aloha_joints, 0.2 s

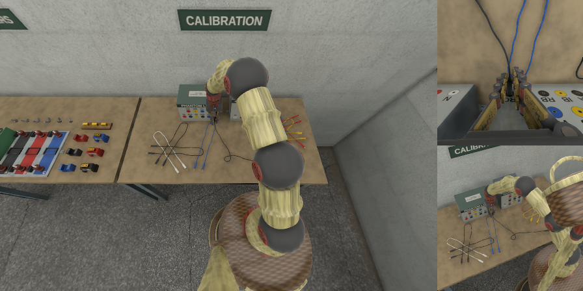R joints -13 38 24 77 0 41 17, 677 150 63, 0 0 -100, 6 100 0, 12. Torso joints 273. Base. Camera 44 187 925, 46 -5 -89, -10 -100 0
[-0.226, 0.663, 0.417, 1.345, 0.000, 0.709, 0.290, 0.09, 0.273, 0.000, 0.000, 0.000]

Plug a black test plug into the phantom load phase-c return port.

[-0.227, 0.660, 0.419, 1.347, 0.000, 0.706, 0.290, 0.16, 0.273, 0.000, 0.000, 0.000]
